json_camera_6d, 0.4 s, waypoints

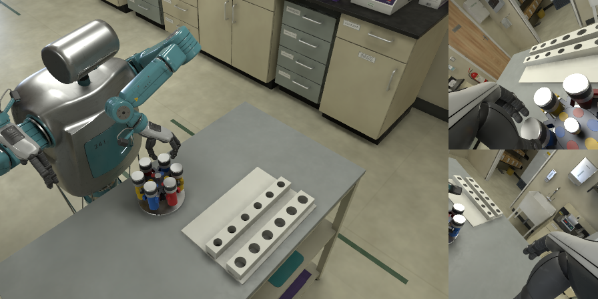R -467 53 931, -1 71 70, 82 40 -41, 96, tips 15 -12 123, 21 106 124, 4 106 125. L -198 19 1213, 0 71 71, -98 14 -15, 41, tips 15 -19 124, 21 -75 126, 4 -74 125. Base. Camera 1016, 1 -71 -70
{"right": {"position": [-0.467, 0.053, 0.931], "rotation": [0.573, -0.571, 0.588, 0.820, 0.404, -0.406], "gripper": 0.096, "thumb": [0.015, -0.012, 0.123], "index": [0.021, 0.106, 0.124], "middle": [0.004, 0.106, 0.125]}, "left": {"position": [-0.198, 0.019, 1.213], "rotation": [0.205, 0.693, -0.691, -0.979, 0.142, -0.148], "gripper": 0.041, "thumb": [0.015, -0.019, 0.124], "index": [0.021, -0.075, 0.126], "middle": [0.004, -0.074, 0.125]}, "base": [0.000, 0.000, 0.000]}

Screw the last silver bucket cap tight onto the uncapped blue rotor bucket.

{"right": {"position": [-0.467, 0.053, 0.931], "rotation": [0.573, -0.572, 0.587, 0.820, 0.404, -0.406], "gripper": 0.096, "thumb": [0.015, -0.012, 0.123], "index": [0.021, 0.106, 0.124], "middle": [0.004, 0.106, 0.125]}, "left": {"position": [-0.199, 0.024, 1.218], "rotation": [0.765, 0.462, -0.449, -0.644, 0.541, -0.540], "gripper": 0.032, "thumb": [0.015, -0.024, 0.124], "index": [0.021, -0.069, 0.126], "middle": [0.004, -0.070, 0.125]}, "base": [0.000, 0.000, 0.000]}
